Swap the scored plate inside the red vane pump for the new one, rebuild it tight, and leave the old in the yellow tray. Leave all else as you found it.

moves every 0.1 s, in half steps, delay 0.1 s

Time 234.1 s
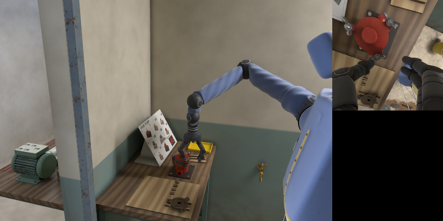C517 R543687610500600500600500504072t500453676i515547678m485547678e630558658

R536496545
R558496520t500499500
R556496484
R541498454t500503500e509502502
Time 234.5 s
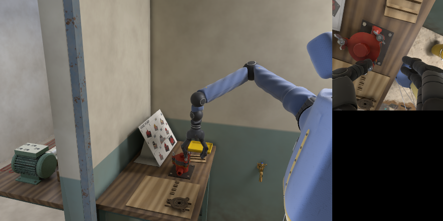C517 R553687615499600500600501504078t500447676i515547678m485547678e641561662

R509498439t500504500e474494491
R477498439t500504500e450490484
R452498465
R440498498t500499501
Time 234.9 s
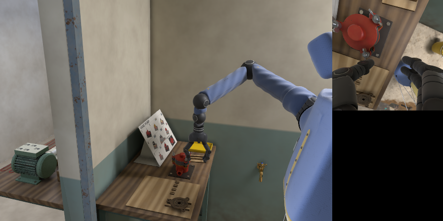C517 R549687605500600501600500503070t500455676i515547678m485547678e632558659

R456498532t500497501
R481496553t500496501
R518496554t500496500
R545496539
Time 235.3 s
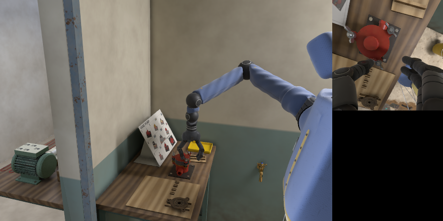C517 R545687614500600500600500504075t500450677i515547678m485547678e634560659

R559498506e550506516
R553498472
R528498447t500503500
R499498437t500504500
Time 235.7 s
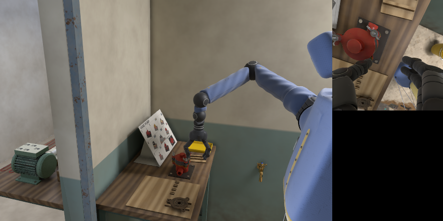C517 R555687611499600500600501503076t500449677i515547678m485547678e640560661

R466498448
R443498473e440490478
R445498512
R462496541t500497500
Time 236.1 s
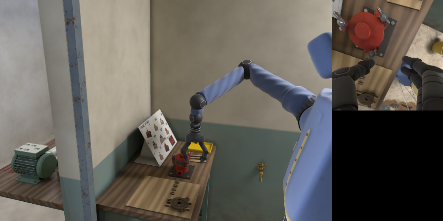C517 R545687606500600500600500504071t500454677i515547678m485547678e629558658

R497496554
R527496549t500497499
R539496529
R537498502
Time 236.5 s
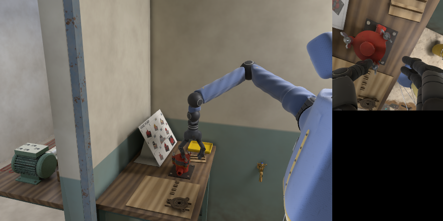C517 R548687616500600500600500504077t500447676i515547678m485547678e637560661

R523498491t500503500
R509498494t500505500
Rt500507500
Rt500508500
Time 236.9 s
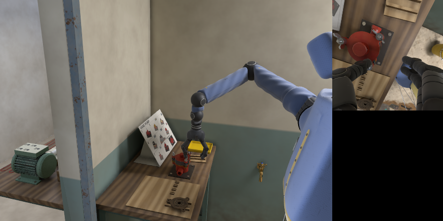C517 R550687616500600500600500503079t500446676i515547678m485547678e639560661

Rt500502500i500496500m500496500
R501494496t500501500i500488500m500488500
R497490497t500501500i500488500m500488500
R489486498t500501500i500488500m500488500
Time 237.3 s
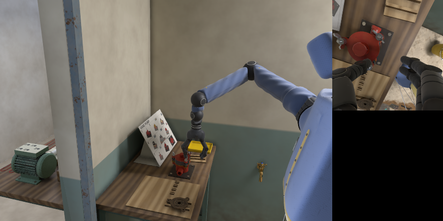C517 R550686616500600500600500503071t500445676i515538678m485538678e639560661

R485480499i500488500m500488500e489488494
R488476501500498500500i500488500m500488500
R491474498500496500500i500488500m500488500
R495482495500484500500t500502500i500500499m500501500
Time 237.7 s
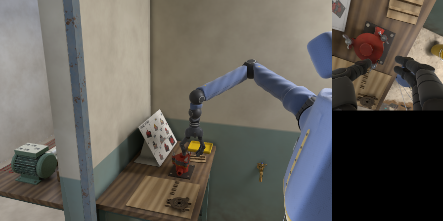C517 R547682616500600500600500505056t500446676i515524678m485525678e638557660

R494488493500470500500t500512499i500496498m500496498
R492494491502462500500t500504500i500497500m500496500
R490496490502456500500t500509500i500497501m500496500
R489498488500452500500t500512501i500498501m500497501e486488493
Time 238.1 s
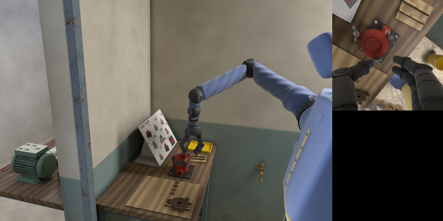C517 R545681615500600500594500533045t500453676i515521678m485521678e635556659

R491496488500450500500i500496500m500497500e486490493
R492496490500450500500t500512500e487496495
R492496490500452500500t500512500m500498500e487496495
R490496490500452500500t500512500
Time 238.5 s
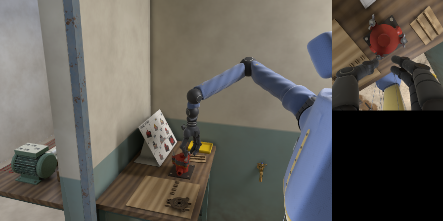C517 R543681613500600500575500566026t500469677i515518678m485518678e632553657

R489496488500452500500t500512500
R491498488500452500500t500511496i500491497m500490497
R492498490500452500500t500503500i500500501m500499500
R492496490500452500500t500506498i500497499m500496499e488490492
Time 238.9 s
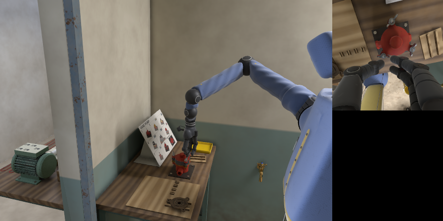C517 R540681612500600500546500589008t500482675i515513676m485513677e629552656

R492496490500454500500t500513496i500492497m500492497
R494498489500464500500t500499501i500503501m500504501
R496500493500476500500m500506502e495516503
R499500496e499520506
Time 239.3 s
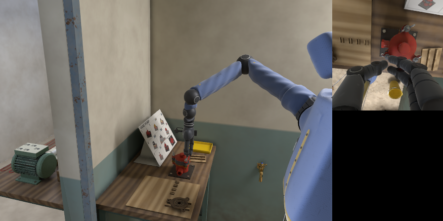C517 R539681610500600500519500598008t500484675i515514677m485515677e626551655

R502498498500498500500
hold
hold
hold
R500510498
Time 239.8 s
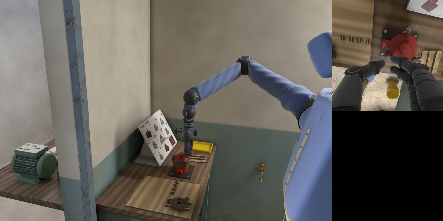C517 R539681610500600500518500598013t500481676i515517678m485517678e626552655

R500522498
R500526498500506500500
R500522498500518500500
R499512496500540502500
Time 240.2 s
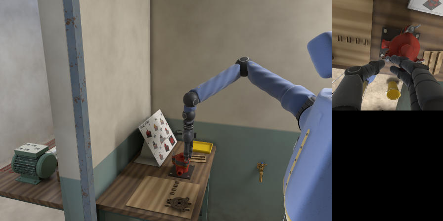C517 R538686610501600500522500598013t500481676i515517678m485517678e625555655

R499502494500562502500e501516504
R497498497500574502500
R495498497500578500500
R493498497500578500500e497518503
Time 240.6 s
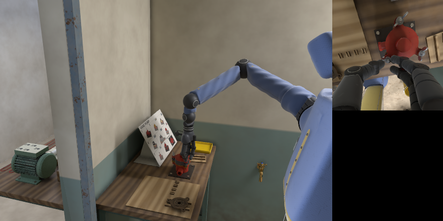C517 R538687609500600500564500577014t500481676i515517678m485517678e625558656

R493498497502578500500t500500501
R496498499502580502500t500499501e498512502
R496498499500580502500
R496498499500578500500
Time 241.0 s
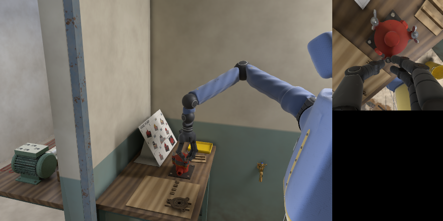C517 R537687609500600500596500528013t500482677i515518678m485517678e624561656

R496498499500578500500
R498498498500576500500e500510502
R500498498500568500500
R499498496500542500500t500498500
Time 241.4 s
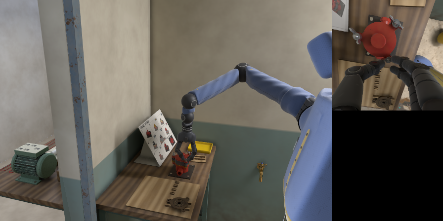C517 R536687609500600500596500473014t500481677i515518678m485517678e624563657

Ri500499499
R501498496500506500500
hold
Rt500499501
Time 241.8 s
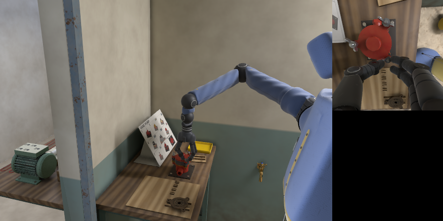C517 R536687609500600500593500463014t500481676i515517678m485517678e624563657

R502498498500508500500
R500498498500526500500
R500498498500544500500
R500498498500554500500
R500498498500552500500e498506500
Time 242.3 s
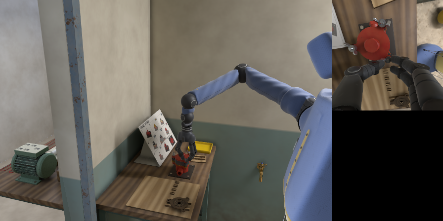C517 R536687609500600500583500445014t500481677i515517678m485517678e624565657

R500498498500534500500
Ri500500501
hold
hold
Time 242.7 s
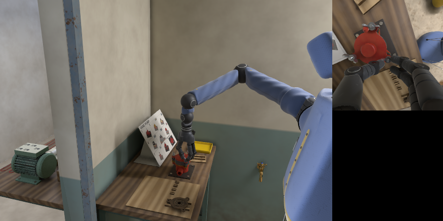C517 R535687609500600501573501431014t500480677i515517678m485517678e624564657

R500498498500524500500
R500498498500540500500
R500498498498532500500i500501500
Rt500501500
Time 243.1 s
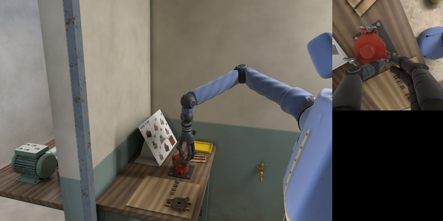C517 R535687609500600500562500421014t500480677i515517678m485517678e624565657

R502498498500508500500
hold
R501498496500504500500
R501496496500484500500i500501499
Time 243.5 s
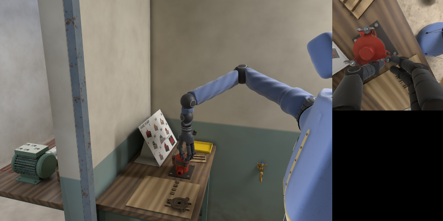C517 R535687609500600500561500421014t500480677i515517678m485517678e624565657

R503490495500464500500t500501499
R503470495500458500500i500501499
R505454505500462500500t500502499i500501500e519472502
R517466541500470500500t500501500i500500501
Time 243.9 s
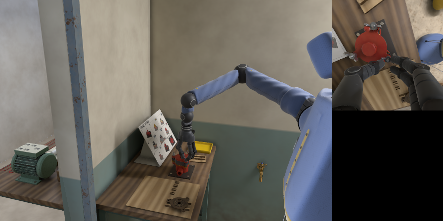C517 R535683609500600500580500440014t500481676i515518677m485517678e626561657

R525486577500476500500t500500501
R527498586500478500500
R522498575500482500500t500499500
R517498550500488500500e528502508
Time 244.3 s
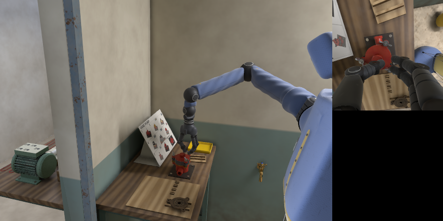C517 R540681625500600500590500456014t500481677i515518678m485517678e638563661

R510498527502492500500
hold
R502498500
hold
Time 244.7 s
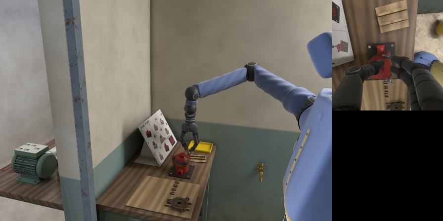C517 R542681631500600500592500461014t500481677i515518678m485517678e640562662

hold
R504508499500494500500
R504518499500490500500
R502524500500498500500
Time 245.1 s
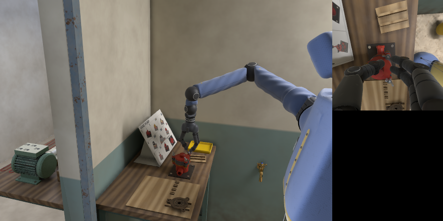C517 R543683631500600500593500464014t500481677i515518678m485517678e640563662

R502524500500512500500
R500514500500534500500
R500502500500556500500
R502498502502568500500e500510502
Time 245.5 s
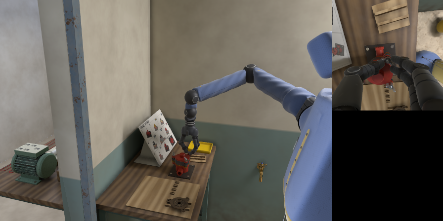C517 R542687631500600500586500448014t500481676i515518678m485517678e639566662

R503498503502574500500
R503498505500576500500t500501500
R505498505500578500500e505510503
R505500505500578500500i500499499
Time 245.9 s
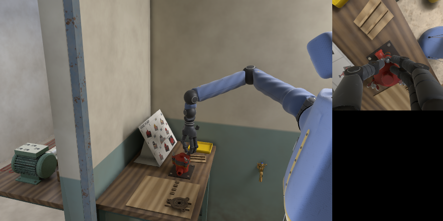C517 R541687632500600500546500411014t500481676i515518679m485517678e639568663

R507498503500578500500
R507498503500578500500
R507498503500576500500e502508502
R504500501502574500500e493494497
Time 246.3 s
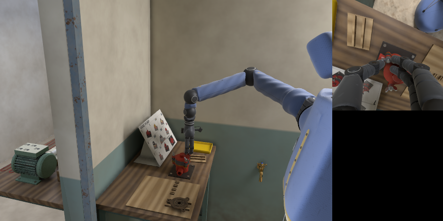C517 R541687634499600500490500400012t500481677i515519678m485514677e641570663

R504500501502568498500i500497499m500505502e491484496
R504498499500544498500
Rm500505501
Rt500499500m500504501
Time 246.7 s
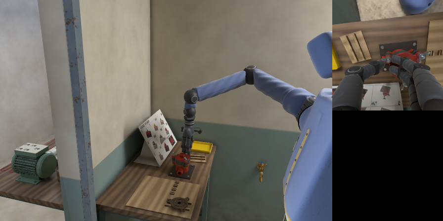C517 R541687634500600500456500410014t500481676i515519678m485516678e640567663

Ri500496499
R503498497502510500500
R503498497502528500500t500499501m500504502
R503498497500546500500
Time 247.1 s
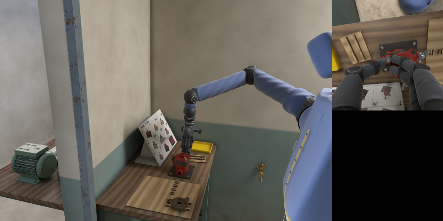C517 R541687634500600500452500412014t500481676i515519678m485517678e640568663

R504498499500554500500i500496499m500504501e502508502
R504498499500552500500m500501500
R503498497500534500500i500496499m500498499
hold
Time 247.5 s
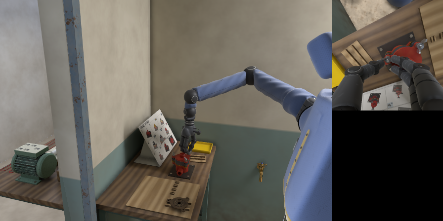C517 R542687635500600500427500432016t500480677i515518678m485520679e640569663

Ri500496499
hold
R502498498500510500500t500500499
R503498497500526500500
R504498499500540500500t500501499i500496499
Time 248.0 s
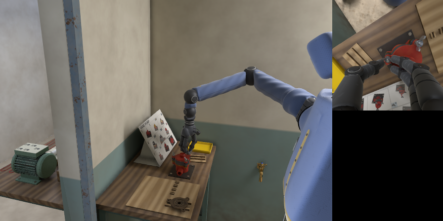C517 R542687635500600500424500435015t500480677i515518678m485518678e640569663

R504498499500530500500
R503498497502516502500
hold
R502498498t500502500
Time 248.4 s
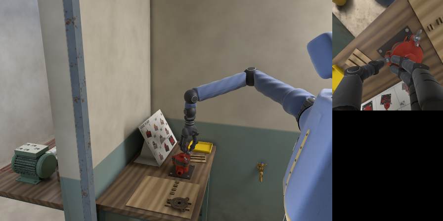C517 R542687635500600500415500447015t500480676i515518678m485518678e641570663

R502498498500502498500
R501492496500480498500e496496499
R499486494500456500500e495486497
R492468493500448500500
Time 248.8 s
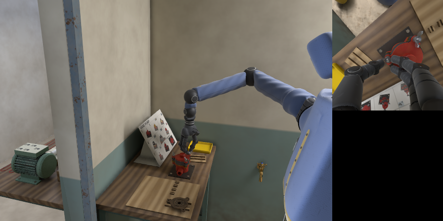C517 R542687635500600500423500436015t500481677i515518678m485518678e640568663

R484454491500444500500
R468468486502430500500i500501500
R451488482502414500500t500499500i500503501e449482482
R444498479500406500500e442478478
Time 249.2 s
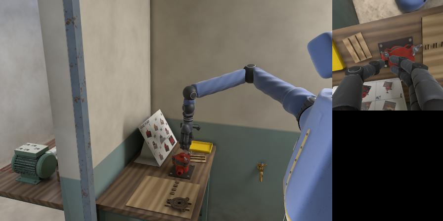C517 R537681633500600500464500407012t500482677i515515677m485518678e634563660

R444498479500406500500e444482477
R448496478500406500500i500501500e444484475
R449496480500406500500e446484475
R455496483500418502500e452488477
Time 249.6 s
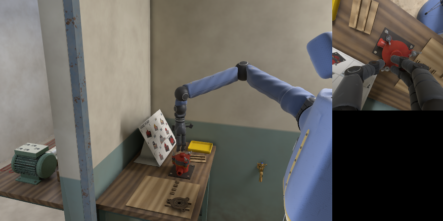C517 R524681629501600500536500407015t500481677i515517678m485518678e621558654

R464500485500436502500e463490481
R479500490500462502500e477498489
R492496493500486502500e491502496
R502496498e498506500
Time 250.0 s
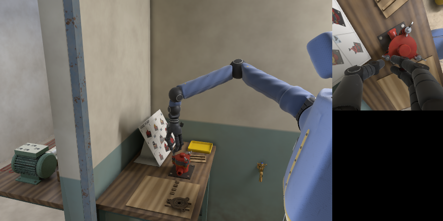C517 R517682627500600500570500429015t500481677i515517678m485518678e616556652

R503496497500500500500e496510501
Re496508501
hold
hold
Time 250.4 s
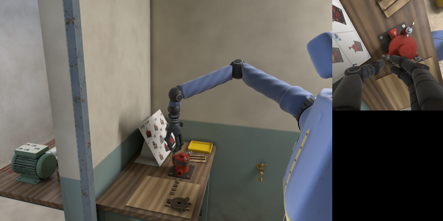C517 R517681627500600500571500429015t500481677i515517678m485518678e615557652

R500510498502514500500
R498522498502526500500
R498526498500528502500
R500524498500530502500
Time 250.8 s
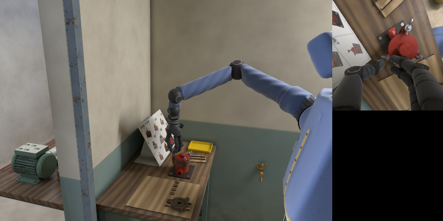C517 R517685627500600500561500421015t500481677i515517678m485518678e614560652

R502512500500548500500
R502502502500570500500e501518504
R502498502500580502500
R502498502500584502500t500501500
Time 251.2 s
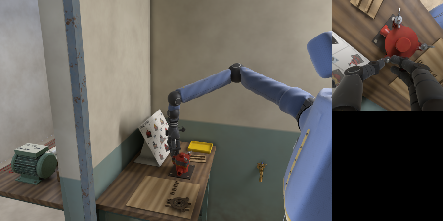C517 R516688627500600500523500403015t500480677i515517678m485518678e615564653

R505498503500586500500
R504498501500586500500e501520504
R504498501500584500500
R504498501500584500500e498506500
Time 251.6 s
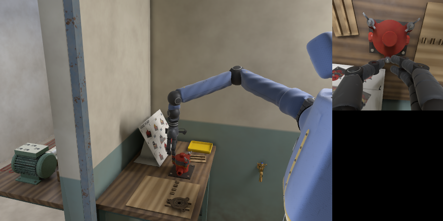C517 R516688629500600500460500408015t500480677i515517678m485518678e616568654

R504498501500582500500i500501500e495494497
R502498500500574500500t500502499
R502498498500548500500
Re498506500
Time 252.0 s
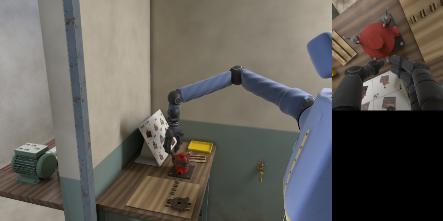C517 R517688630500600500418500442015t500480677i515517678m485518678e616568654

hold
Ri500501501
R501498496500508502500
R502498498500526502500t500503500i500501501
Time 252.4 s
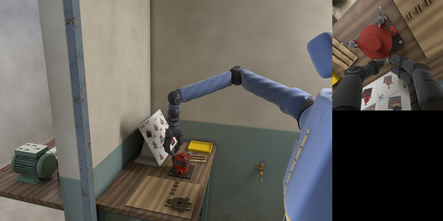C517 R517688630500600500417500445015t500480677i515517678m485518678e617567654

R503498497500546500500
R503498497500554500500e498512500
R502498498500552500500t500503499e498498498
R501498496502536502500
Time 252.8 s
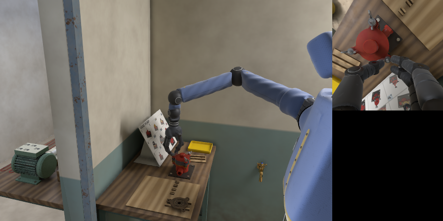C517 R518688630500600500404500471015t500480677i515518678m485518678e617568655

hold
R499498496500508500500
hold
Rt500504498
